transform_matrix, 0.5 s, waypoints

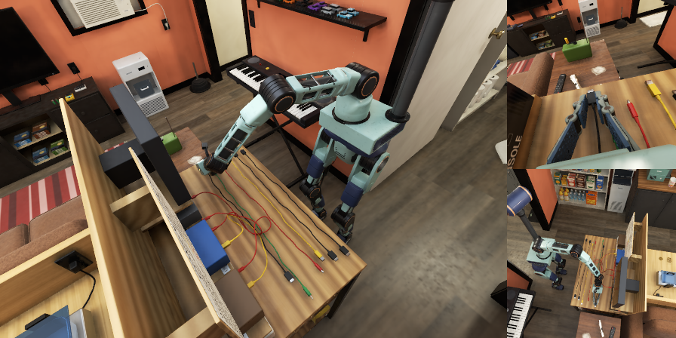R 603 -372 37, 2 -76 -64, -100 -3 0, 19. Base. Camera 800 487 889, -32 -58 -74, -80 59 -11
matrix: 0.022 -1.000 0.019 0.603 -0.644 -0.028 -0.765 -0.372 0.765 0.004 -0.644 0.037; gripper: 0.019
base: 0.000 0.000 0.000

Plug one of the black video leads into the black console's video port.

matrix: 0.196 -0.953 0.231 0.593 -0.616 -0.302 -0.727 -0.364 0.763 0.000 -0.647 0.073; gripper: 0.000
